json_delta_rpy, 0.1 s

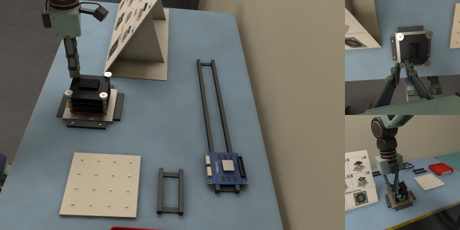R 376 182 100, 0 0 -100, 19 -98 0, 17. Base. Camera 585 -499 675, 6 68 -73, 100 1 9

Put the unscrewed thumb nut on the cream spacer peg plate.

{"arm": {"rotation": {"roll": 0.0, "pitch": 0.0, "yaw": 11.3}, "grip": 0.07}}
